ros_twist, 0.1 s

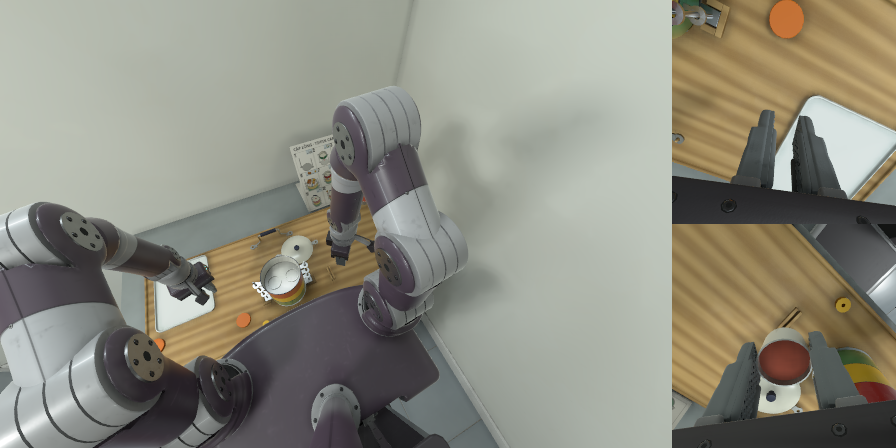R 267 -188 216, 1 -2 -100, -77 64 -2, 43. L 359 228 183, 0 -1 -100, -22 98 -1, 18. Base. Camera 3 -30 888, 47 -24 -85, -45 -89 0

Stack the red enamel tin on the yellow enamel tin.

right_twist: {linear: {x: 0.047, y: 0.206, z: 0.060}, angular: {x: 0.04, y: 0.01, z: 0.54}}
right_gripper: {position: 0.039}
left_twist: {linear: {x: -0.008, y: 0.090, z: -0.052}, angular: {x: -0.02, y: -0.01, z: -0.62}}
left_gripper: {position: 0.018}
cmd_vel: {linear: {x: 0.000, y: 0.000}, angular: {z: 0.00}}
